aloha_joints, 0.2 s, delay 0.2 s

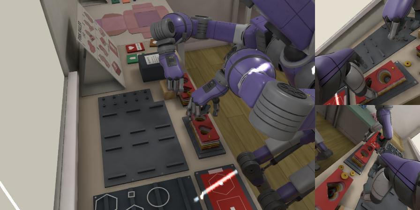R joints 112 59 -58 110 113 -82 -44, 465 -162 82, 5 0 -100, -8 100 -1, 11, tips 18 28 106, 18 66 108, 7 43 74, -10 40 66. L joints 153 24 -96 134 76 -90 109, 416 1 88, 0 2 -100, -100 1 0, 45, tips 15 -6 125, 15 -88 126, 6 -43 74, -10 -40 66. Torso joints 247. Base. Camera 666 669 717, -12 -77 -63, -98 21 -7
[2.667, 0.416, -1.676, 2.337, 1.318, -1.575, 1.910, 0.47, 0.015, -0.006, 0.125, 0.015, -0.088, 0.126, 0.006, -0.043, 0.074, -0.010, -0.040, 0.066, 1.950, 1.026, -1.004, 1.914, 1.969, -1.439, -0.773, 0.12, 0.018, 0.028, 0.106, 0.018, 0.066, 0.108, 0.007, 0.043, 0.074, -0.010, 0.040, 0.066, 0.247, 0.000, 0.000, 0.000]

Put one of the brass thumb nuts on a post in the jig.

[2.667, 0.416, -1.677, 2.337, 1.317, -1.574, 1.911, 0.48, 0.015, -0.006, 0.125, 0.015, -0.088, 0.126, 0.006, -0.043, 0.074, -0.010, -0.040, 0.065, 1.966, 0.842, -1.017, 1.892, 2.082, -1.618, -1.082, 0.12, 0.018, 0.028, 0.106, 0.018, 0.066, 0.108, 0.007, 0.043, 0.074, -0.010, 0.041, 0.066, 0.247, 0.000, 0.000, 0.000]
